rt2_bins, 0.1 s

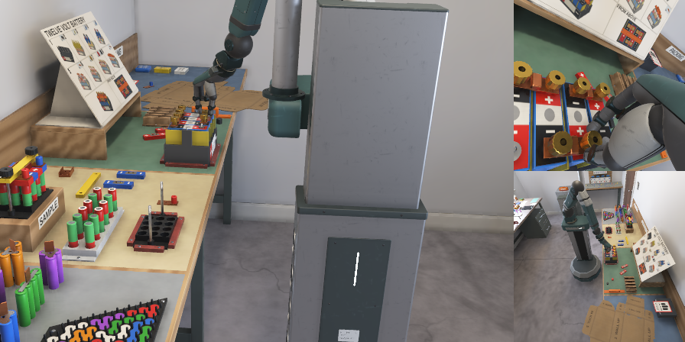R 386 385 953, 2 0 -100, 66 75 1, 5, tips 9 32 125, 20 60 126, 7 45 69. Base. Camera -1255 207 1431, 93 1 -37, 3 -100 4

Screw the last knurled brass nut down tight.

0 128 128 128 128 128 128 255 129 128 128 128 128 129 128 128 128 128 128 128
